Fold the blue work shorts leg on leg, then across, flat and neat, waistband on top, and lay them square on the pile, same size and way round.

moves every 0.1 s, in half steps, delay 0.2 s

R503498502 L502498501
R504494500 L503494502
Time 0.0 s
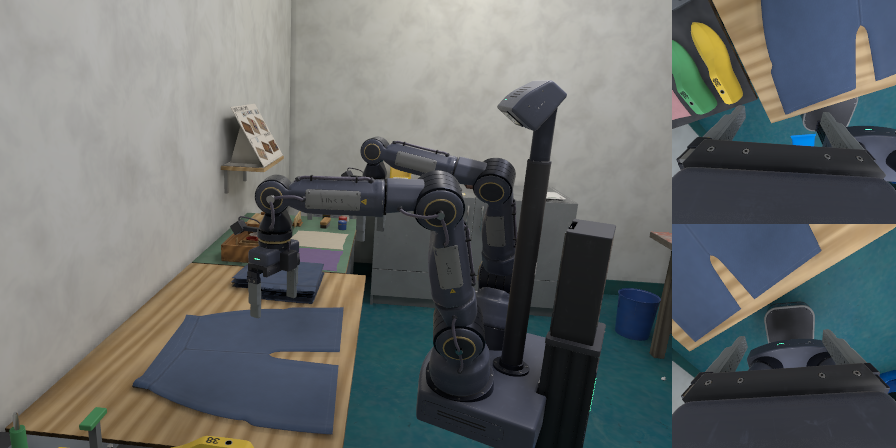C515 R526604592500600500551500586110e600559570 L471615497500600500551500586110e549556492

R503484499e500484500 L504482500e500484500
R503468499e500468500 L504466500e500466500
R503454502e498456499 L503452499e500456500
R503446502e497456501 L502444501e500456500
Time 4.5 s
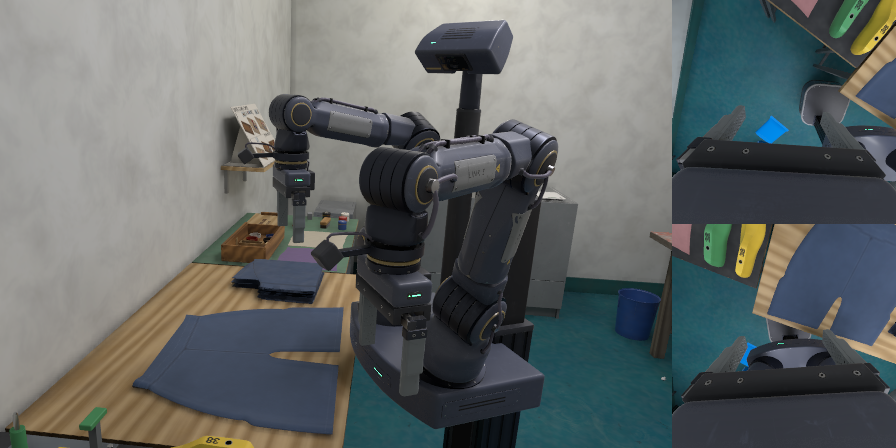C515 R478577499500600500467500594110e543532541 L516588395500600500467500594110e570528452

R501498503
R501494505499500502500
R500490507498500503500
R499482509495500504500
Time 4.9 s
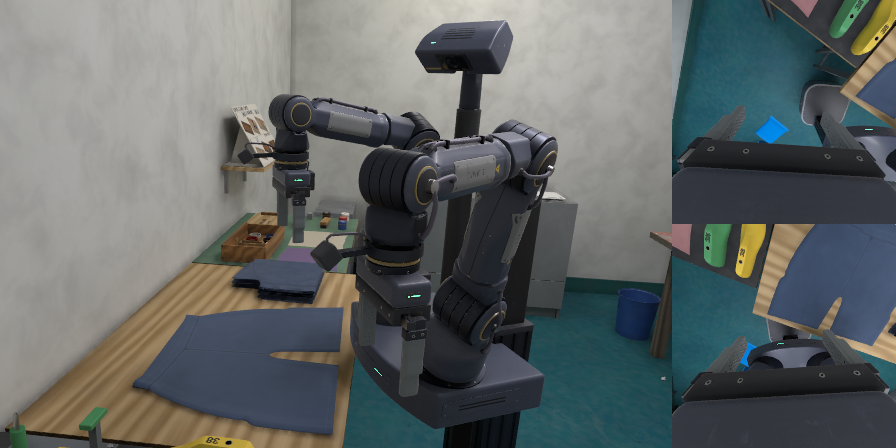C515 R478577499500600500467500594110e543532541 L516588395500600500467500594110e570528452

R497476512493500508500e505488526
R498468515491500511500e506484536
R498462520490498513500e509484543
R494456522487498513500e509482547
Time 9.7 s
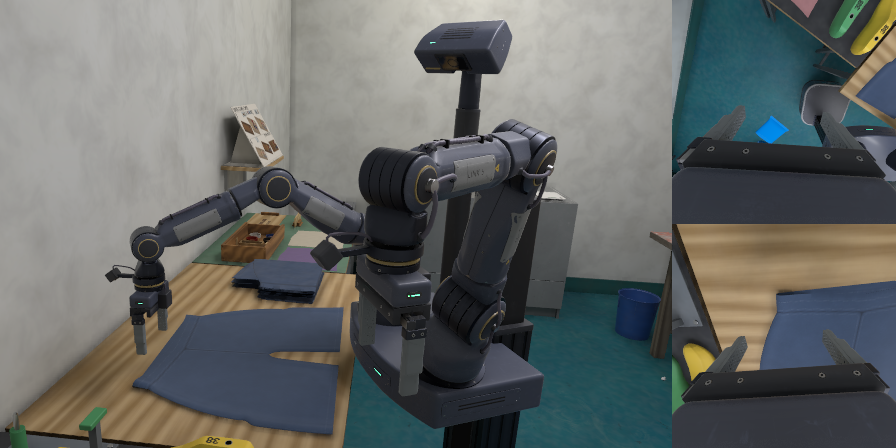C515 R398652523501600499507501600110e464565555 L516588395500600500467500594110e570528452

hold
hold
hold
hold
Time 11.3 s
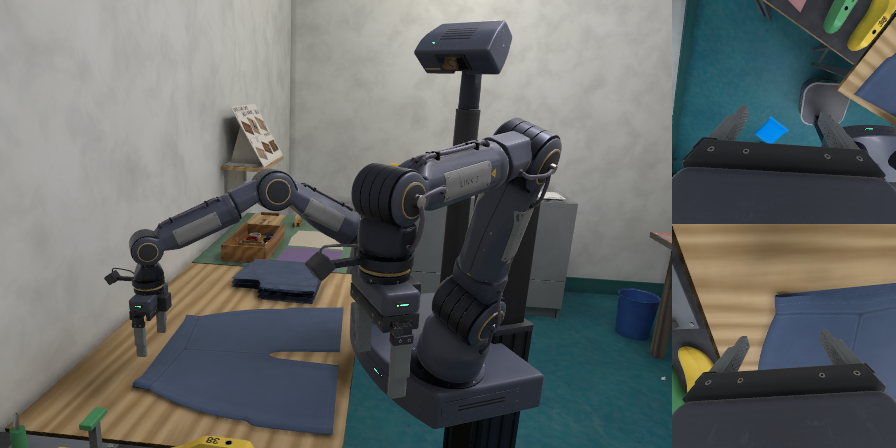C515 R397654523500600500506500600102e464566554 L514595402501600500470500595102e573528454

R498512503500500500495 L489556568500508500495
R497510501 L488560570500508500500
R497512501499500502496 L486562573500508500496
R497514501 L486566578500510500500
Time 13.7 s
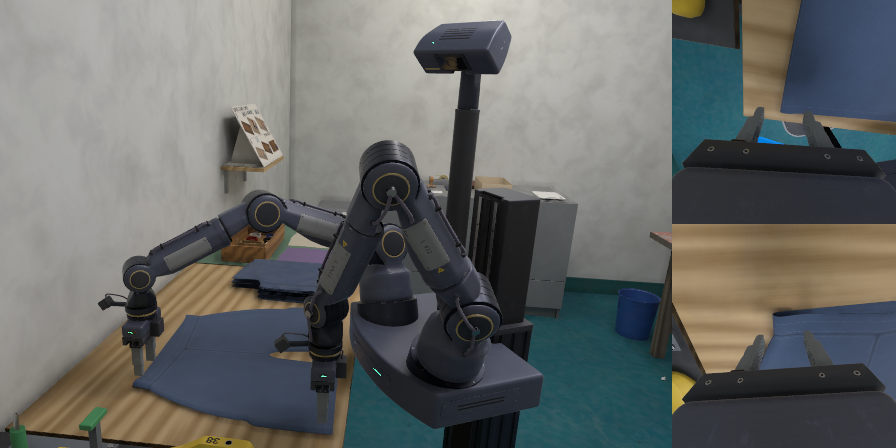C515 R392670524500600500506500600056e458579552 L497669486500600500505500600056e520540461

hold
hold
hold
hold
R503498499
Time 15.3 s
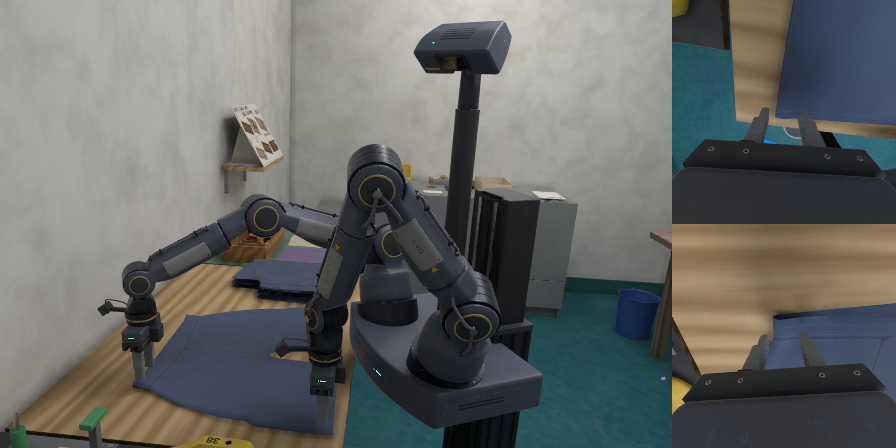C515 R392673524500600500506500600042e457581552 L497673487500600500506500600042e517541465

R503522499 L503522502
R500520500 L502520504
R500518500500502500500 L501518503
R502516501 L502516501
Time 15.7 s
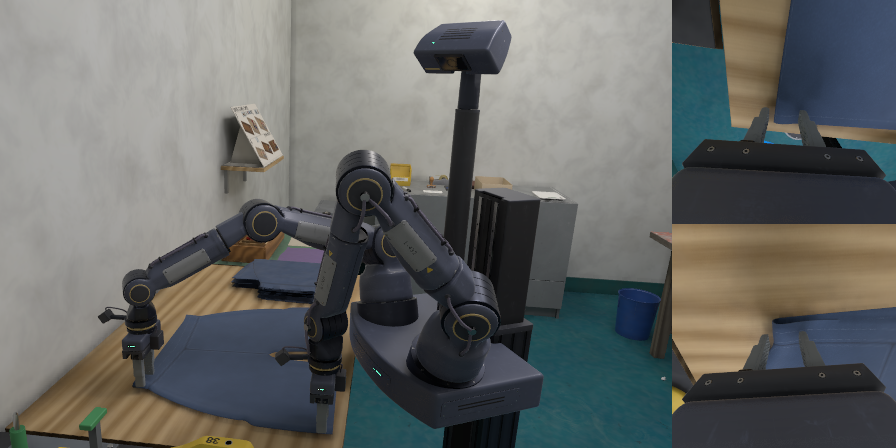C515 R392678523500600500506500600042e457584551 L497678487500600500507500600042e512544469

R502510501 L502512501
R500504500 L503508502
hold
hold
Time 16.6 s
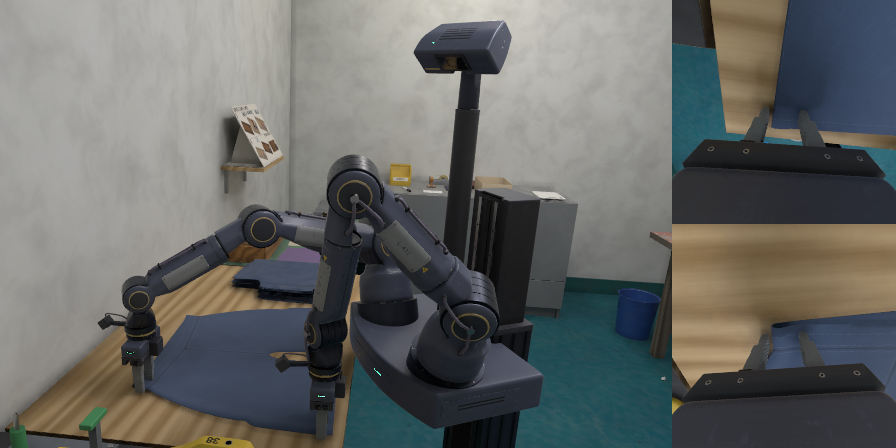C515 R391682523500600500507500600042e456588551 L497682488500600500507500600042e508547473

hold
R503502502499500502495 L502502501500500500495
R504502505499500502490 L502502504500500500490
R503502507 L503502507
R502502508500500500485 L503502507498500499485
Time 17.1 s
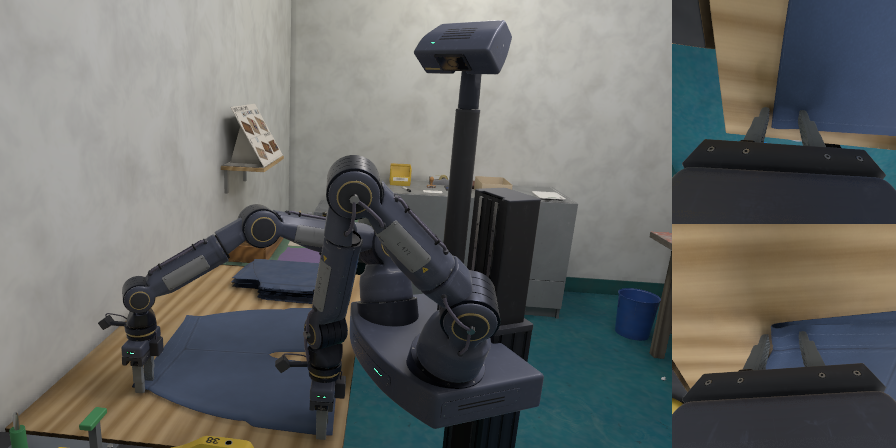C515 R391682524500600500507500600042e456588551 L497682488500600500507500600042e508547473

R504502509 L504502505
R503502507498500499490 L504502505500500500492
R504502505 L503502507
R504502505500500500492 L502502504500500500496
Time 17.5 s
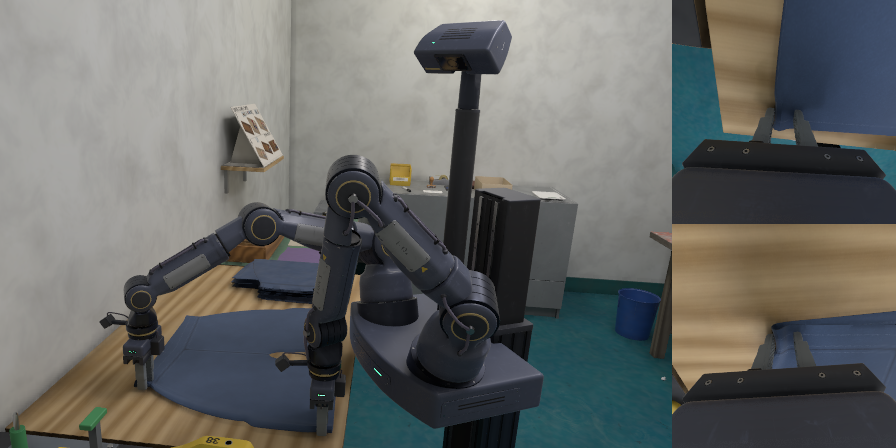C515 R391682525500600500507500600023e456587552 L497682489500600500507500600022e508547474

R503502507 L503502507
R503502507500500500495 L504502505498500499494
R503502507 L503502507
R503502507500500500494 L504502505500500500494
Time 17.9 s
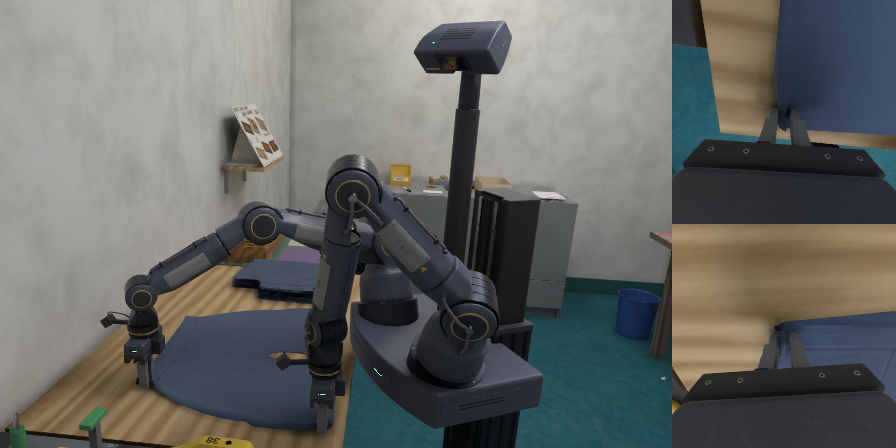C515 R391682526500600500507500600012e456586552 L497682490500600500507500600012e508547475

R504502509500500500494 L505502508500500500494
R503504511 L505502508
L503502507
hold
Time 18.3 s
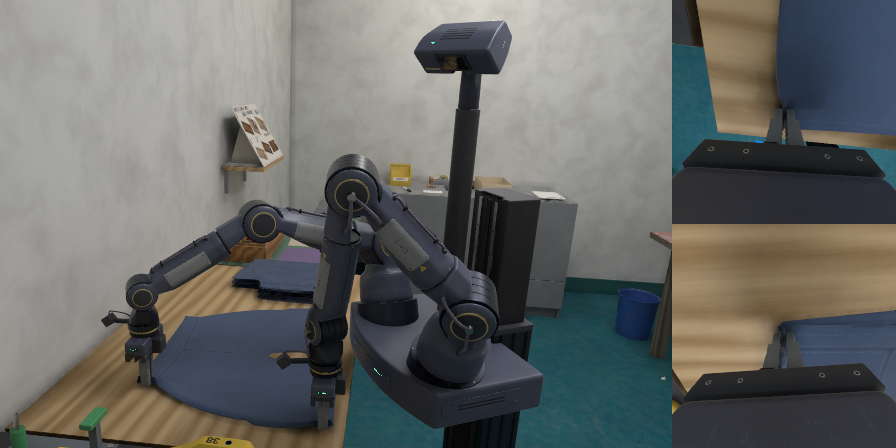C515 R392681527500600500507500600007e456585553 L498682491500600500507500600004e507547476

hold
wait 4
R502496504 L503490502e505496484
R502488504 L502478504e515488472
R502484504501500503500 L502470504e523484469
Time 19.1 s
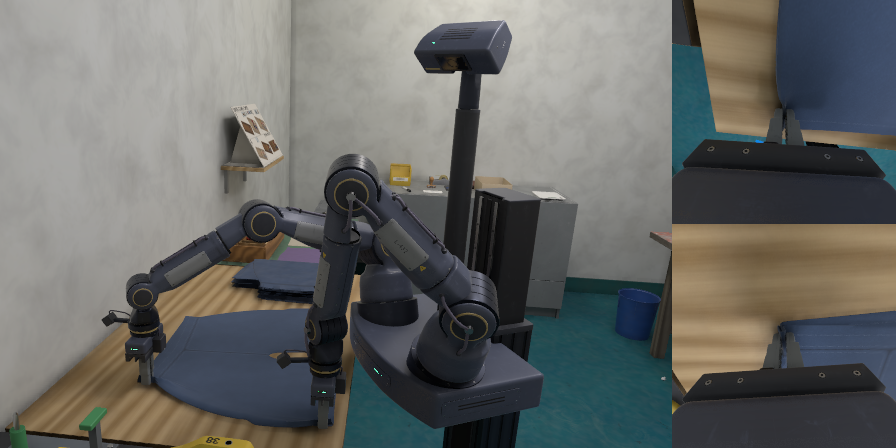C515 R392681527500600500507500600007e456585553 L498682492500600500507500600004e507547477

R502482504501500503490 L502468504e526482472
R502476504500500504500 L503462507e529480471
R503476507 L502460508
R503474507501500503500 L501460510
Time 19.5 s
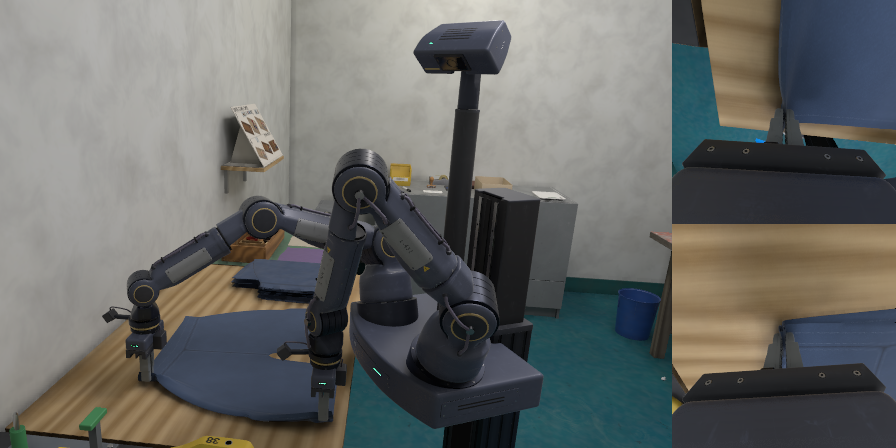C515 R392679528499600500507500600005e457582553 L498676492500600500507500600003e512544472

R502474508501500503500 L503458511
R500472507501500505500 L503454514
R501472510 L504452516
R503472511500500504500 L502452520
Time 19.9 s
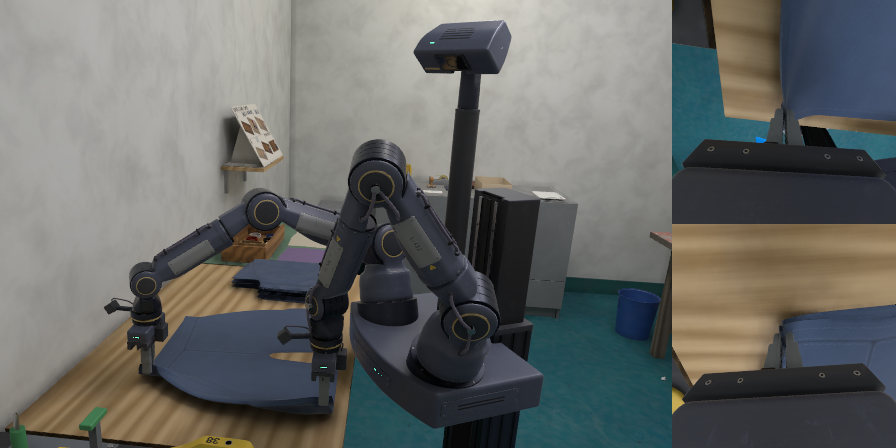C515 R392674529497600500507500600005e458577554 L498668494500600500507500600003e519539467

R502472513500500504500 L501452522
R502474513501500505500 L503454523
R503474514501500505500 L504456524
R503474514 L503458525
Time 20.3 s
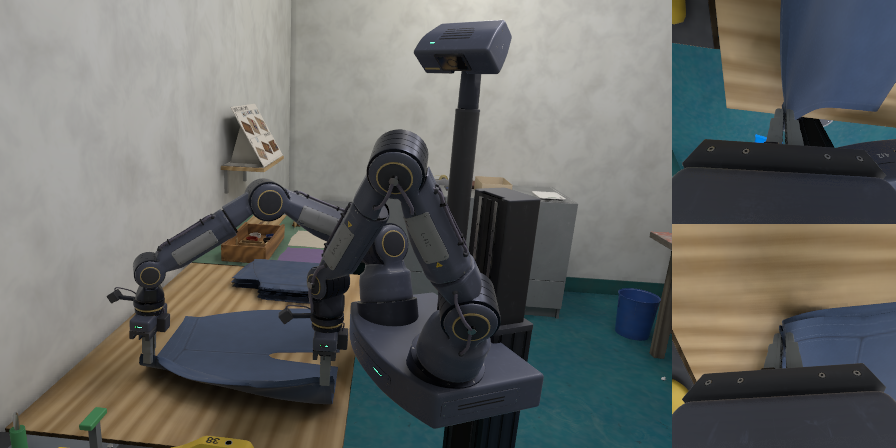C515 R392669531494600500507500600005e460572556 L498658498500600500507500600003e526535465

R502474515500500504500 L502458527
R501478517 L502460527
R501478517500500504500 L502462527
R502480515 L504466528
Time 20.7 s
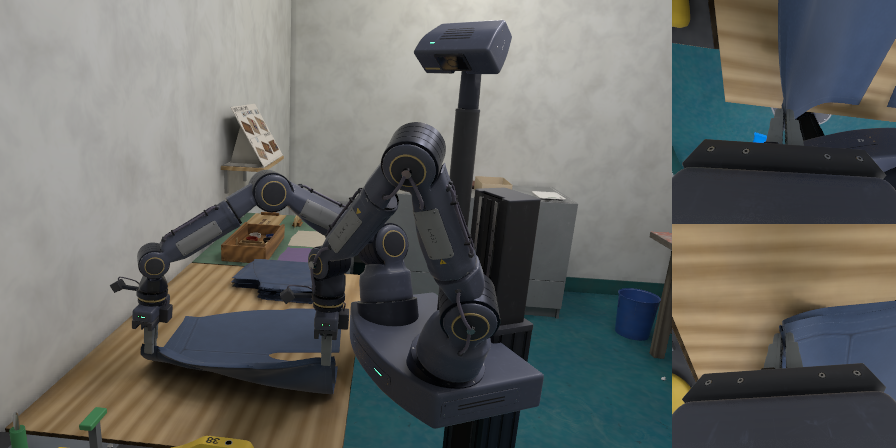C515 R392664534491600501507500600005e462567557 L498649503500600500507500600003e532532465

R502482513502500504500 L503470525
R502484513502500504500 L503474523
R503486511 L504476521
R503486511501500503500 L504480521
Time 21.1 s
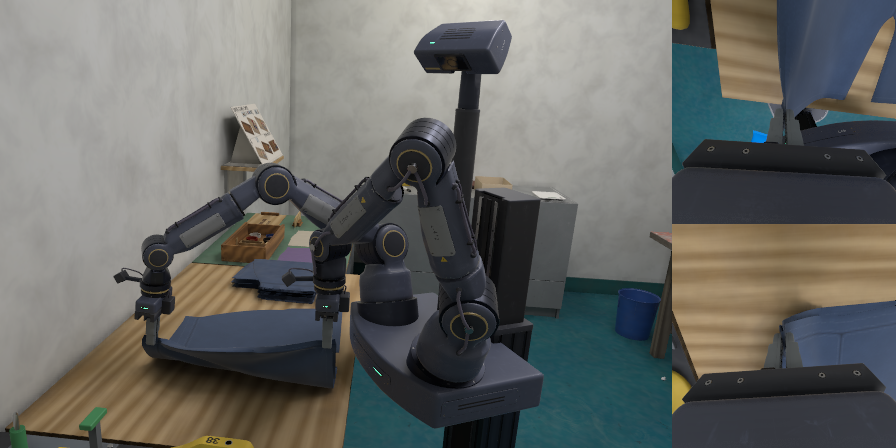C515 R392660537488599501507500600005e463563559 L498642509500600500507500600003e536530466

R503488511501500503500 L503482518
L503490511
hold
hold
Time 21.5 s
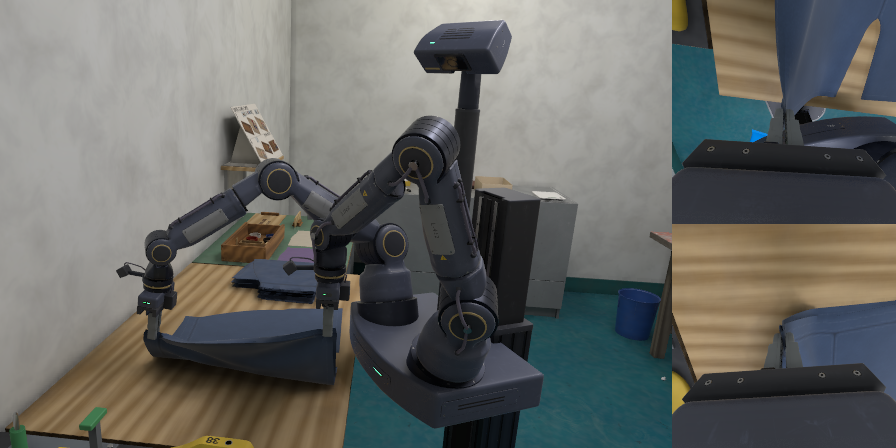C515 R392658539487599502507499600005e465560561 L499638513500600500507500600003e537529467

hold
hold
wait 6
B498495502
B494486504
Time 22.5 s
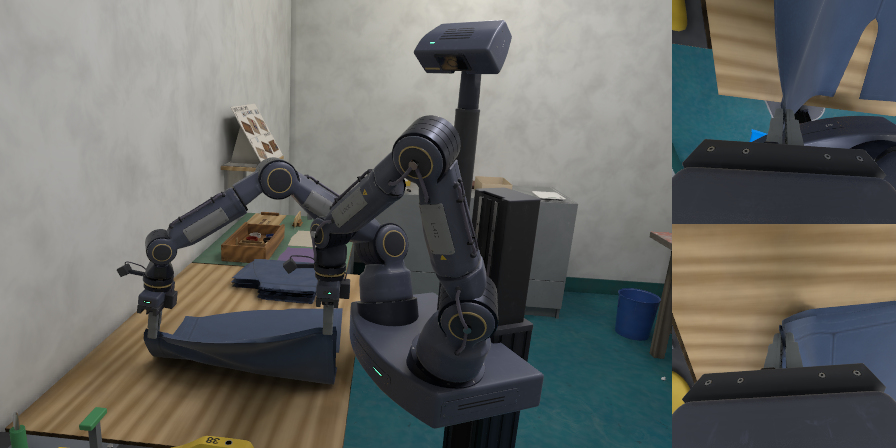C515 R392657539486599502507499600005e465560561 L499638513500600500507500600003e537529467

B488474508
B484463511
B480453514
B477447515
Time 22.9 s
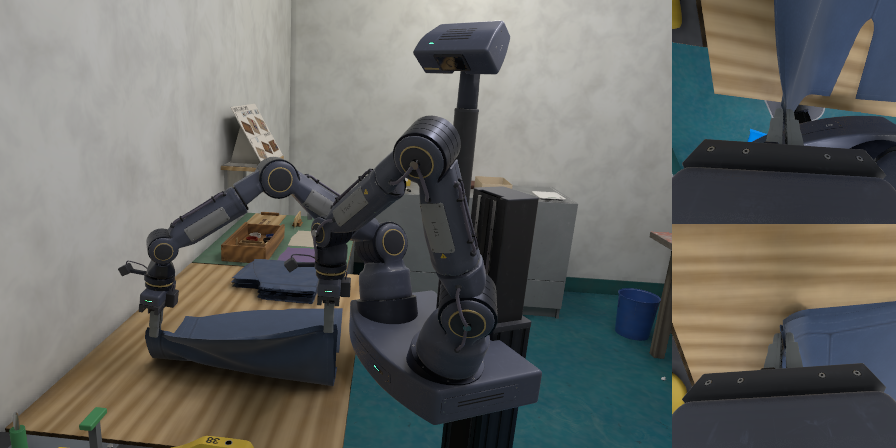C515 R393657542486599502506499600005e465560565 L499638517500600500506500600003e538529472

B474441517
B474439518
B473437519
B474438518
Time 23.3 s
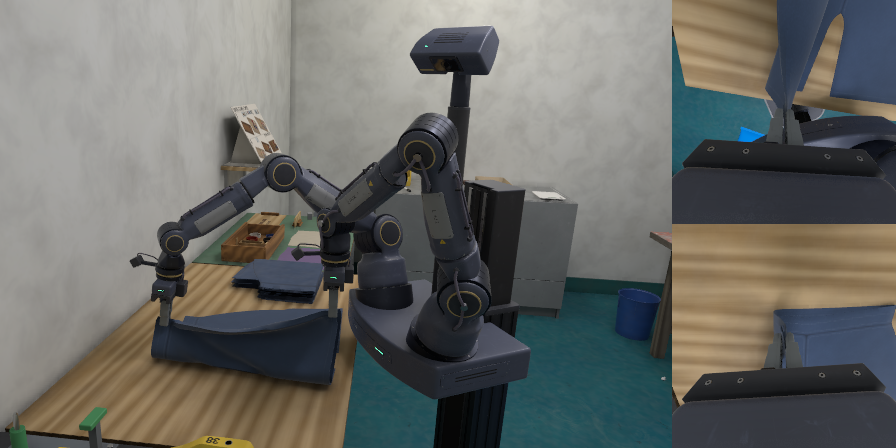C515 R394657559486599501502499600005e465560584 L502638538500600500502500600003e543529494

B475442517
B477448515
R502498501 B481457513
B485466510
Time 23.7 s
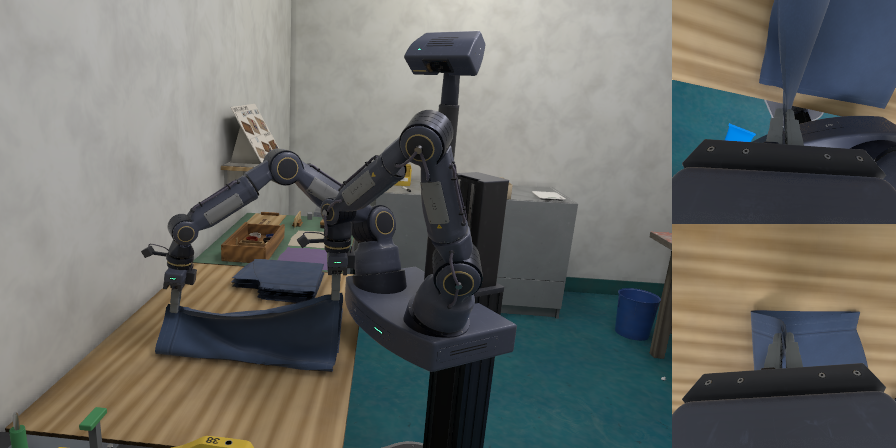C515 R395657578486599500496499600005e465560607 L503638563500600500496500600003e546529521

B489475508
B494487504
hold
hold
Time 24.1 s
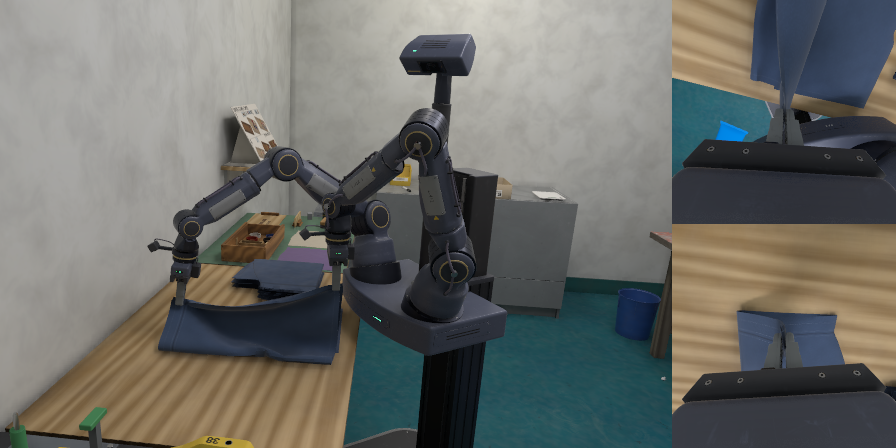C515 R394657589486599500493499600005e464560620 L503638578500600500493500600003e548529537

hold
hold
hold
hold
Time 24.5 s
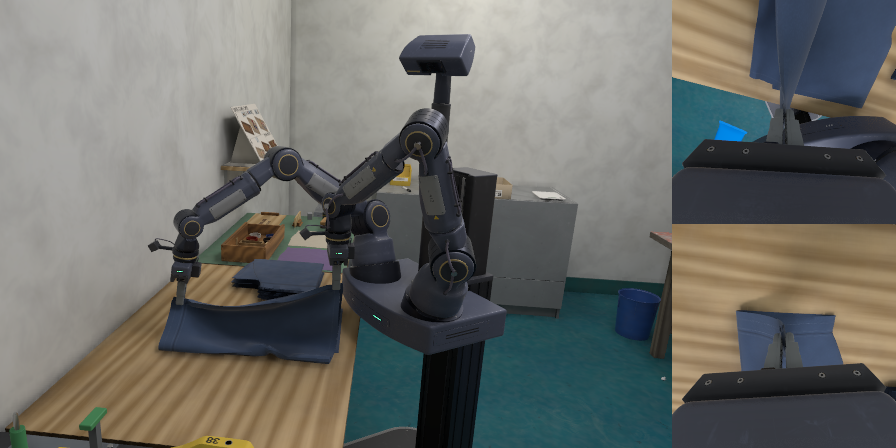C515 R395657589486599500493499600005e464560620 L503638578500600500493500600003e548529538

hold
hold
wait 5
R502500504493500500500 L501498505497500501500
R502502504485500502500 L500498512497502501500
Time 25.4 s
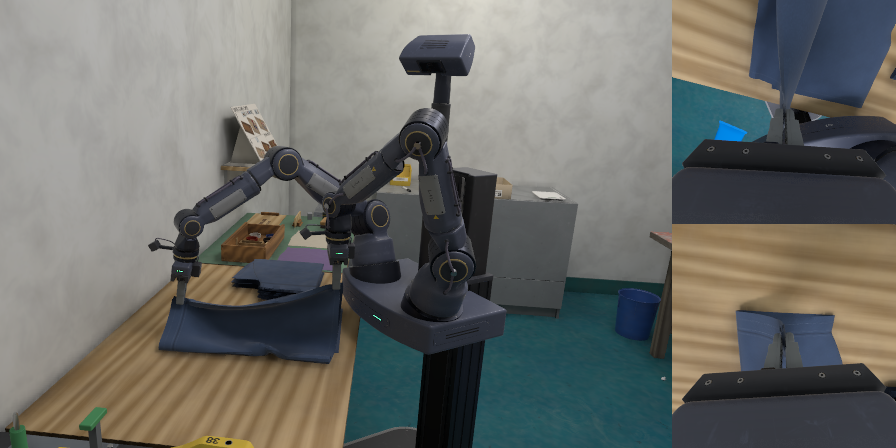C515 R395657589486599500493499600005e464560621 L504638578500600500493500600003e548529538

R502504508479500504500 L501498517495502501500
R502506508476500504500 L500498519493502500500
R504508509471500506500 L501498522493504500500
R504508509468502507500 L500498523493504500500
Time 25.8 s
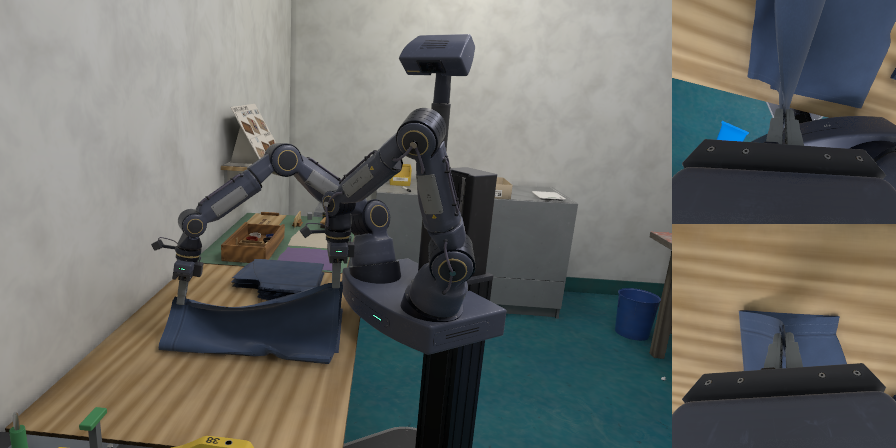C515 R395658590485598489493510599005e463558625 L503638581500600497494503600003e547529540

R504506509467502504500 L500498523493504500500
R504504509469500505500 L500498523492502502500
R503506511469500505500 L499498521493502500500
R504504509472500504500 L500496519493504500500
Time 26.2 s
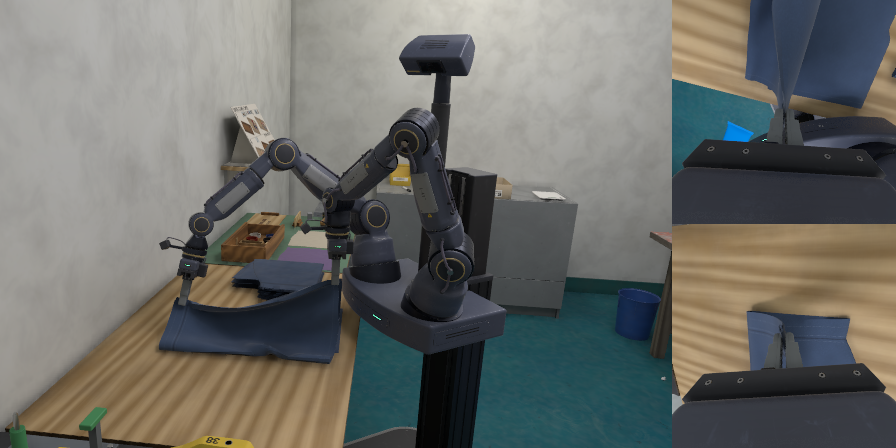C515 R395660592482593469494531595005e461557638 L503637585499600492496508600003e544529544

R503502507476500504500 L500496516495504501500
R502502504482502503500 L502498513
R502500504489502503500 L503498507497500501500
hold
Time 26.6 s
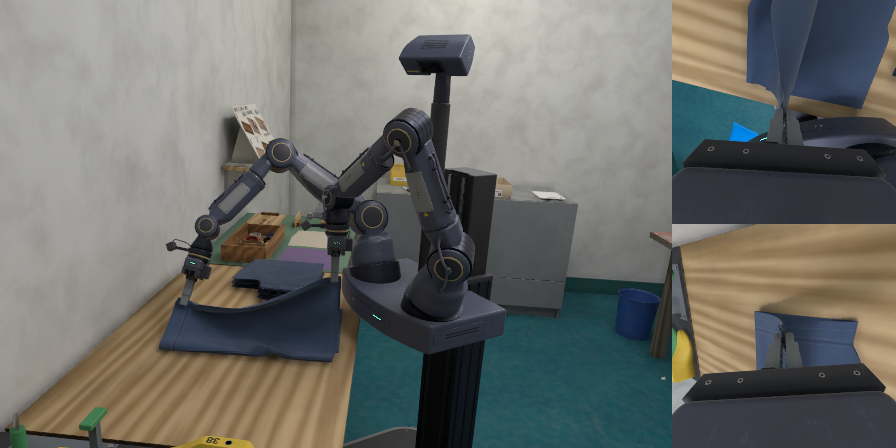C515 R395661594479585452492547588005e458560653 L502637589499599487499513599003e541530549

L503500499500500500500
hold
hold
hold
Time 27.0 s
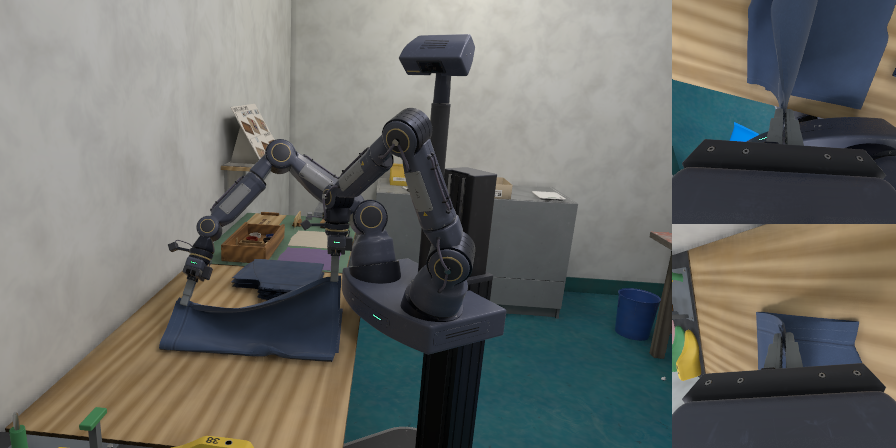C515 R395662594478583450493550586005e458561657 L502637590499599486499514599003e541530550

hold
R501498498
R500498496 L502498497 B499499500
R499498495 L500498493 B498498500
R497496493 L498498492 B496497500
R496496491 L496498491 B495497501
R497498486 L496498488 B494496501
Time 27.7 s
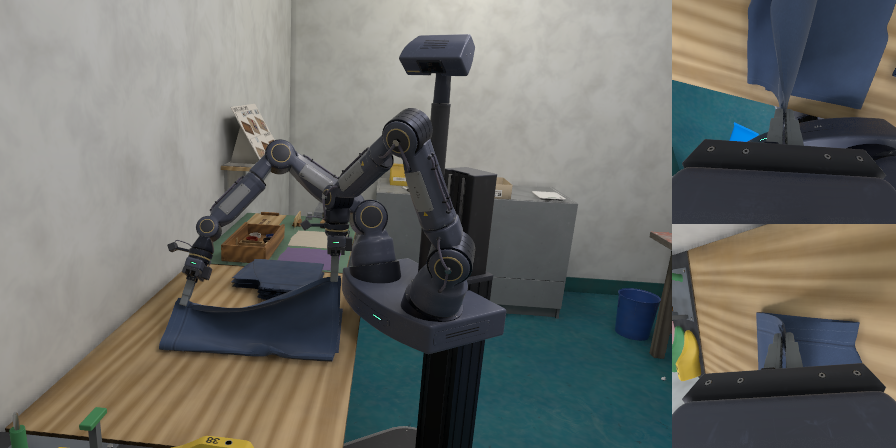C515 R395662594478584450493550586005e458561657 L502637590499599486499514599003e541530550

R495498485 L494498483 B493495501
R491498483 L492498481 B491494500
R491498483 L491498480 B490493501
R492498479 L490500478 B489492501
